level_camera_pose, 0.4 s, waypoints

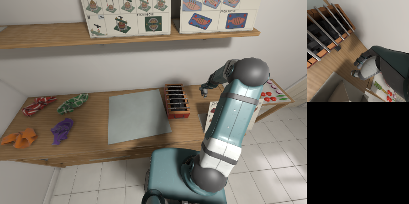R 402 706 557, 18 94 -28, 0 28 96, 17, tips 15 31 124, 21 63 125, 4 63 125. Base. Head 7 55. Camera 953, 0 82 57, 100 0 0
R601677389518594472500528596017t500500500i500500500m500500500 B500500500 E500500

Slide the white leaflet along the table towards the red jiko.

R633661378517586452494549587016
